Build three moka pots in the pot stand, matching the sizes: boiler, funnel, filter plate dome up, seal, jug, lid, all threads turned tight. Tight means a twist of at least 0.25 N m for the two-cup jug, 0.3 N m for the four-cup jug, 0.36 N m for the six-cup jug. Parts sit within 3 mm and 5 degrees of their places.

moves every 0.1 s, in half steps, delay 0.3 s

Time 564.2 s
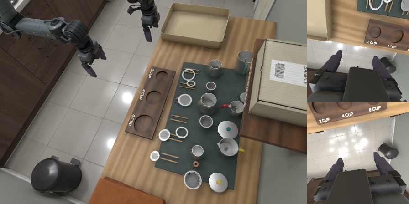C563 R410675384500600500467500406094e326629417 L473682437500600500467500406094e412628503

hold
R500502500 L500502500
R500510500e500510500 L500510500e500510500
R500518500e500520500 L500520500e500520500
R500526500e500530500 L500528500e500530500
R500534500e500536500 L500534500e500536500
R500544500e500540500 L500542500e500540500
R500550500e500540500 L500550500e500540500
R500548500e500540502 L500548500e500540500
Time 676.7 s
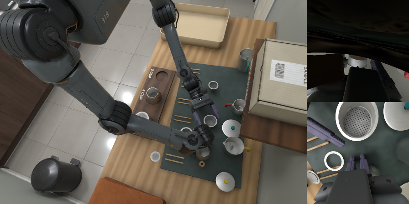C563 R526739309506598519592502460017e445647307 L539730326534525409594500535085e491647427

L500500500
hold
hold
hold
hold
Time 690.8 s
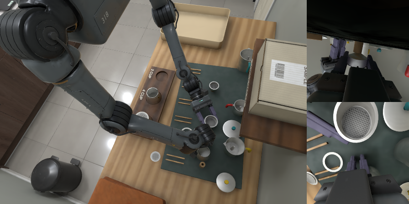C563 R528740309507598516592500460016e446647306 L540729326537528411592500539056e491647428

hold
hold
hold
hold
hold
hold
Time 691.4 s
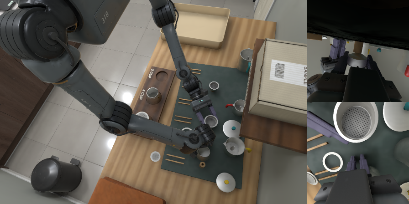C563 R528740309507598516592500460016e446647306 L540729326537528411592500539056e491647428

hold
hold
hold
hold
hold
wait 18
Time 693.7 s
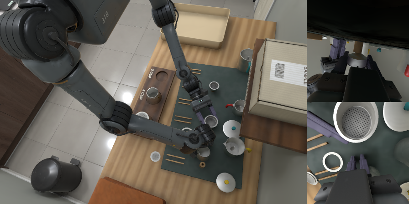C563 R528740309507598516592500460016e446647306 L540729326538528411592500539056e491647428

hold
hold
hold
hold
hold
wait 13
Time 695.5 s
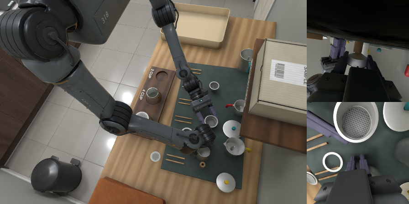C563 R528740308507598516592500460016e446647306 L540729326537528411592500539056e491647428

hold
hold
hold
hold
hold
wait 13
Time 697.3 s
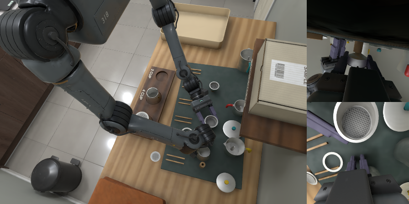C563 R528740308507598516592500460016e446647306 L540729326537527411592500539056e491647428

hold
hold
hold
hold
hold
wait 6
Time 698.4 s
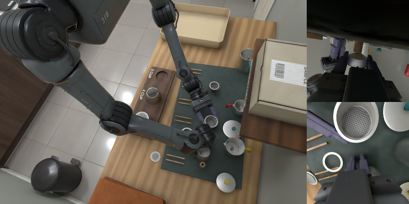C563 R528740308507598516592500460016e446647306 L540729326537528411592500539056e491647428

hold
hold
hold
hold
hold
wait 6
